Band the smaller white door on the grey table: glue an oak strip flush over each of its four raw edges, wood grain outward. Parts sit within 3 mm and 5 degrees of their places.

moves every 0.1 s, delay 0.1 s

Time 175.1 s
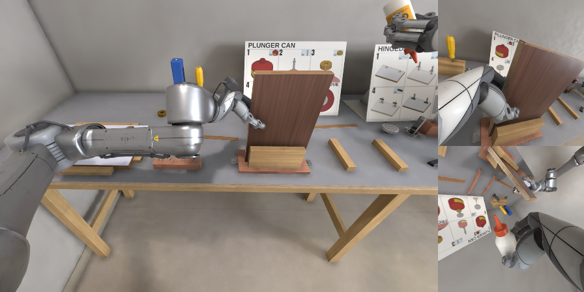C541 R605519379483493598408537487037t514524634i525577635m507578635r489572631e633577285 L527572362580560500497504400025t515470634i524430635m506428635r489429631e401571330

Rt501529491 Lt500497500i500505500m500505500r500506500
Rt502529491 Lt500497500i500506500m500505500r500505500
Rt502529491 Lt501497500i500500499m500505500r500506500
Rt502529491 L499499499t500501500i500500499m500505500r500506500
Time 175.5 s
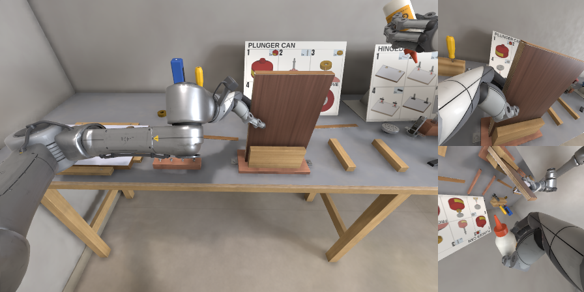C541 R605519379483493598408537487037t514524634i525577635m507578635r489572631e633577285 L527572362580560500497504400018t516468634i525434636m506433635r489435632e401571330

Rt502529491 Lm500505500r500501500
Rt502529491 Lt501492498i500505499m500501499r500503499
Rt502529491 Lt502480494i499511497m500502498r500504498
Rt502529491 Lt503470490i498515495m500505497
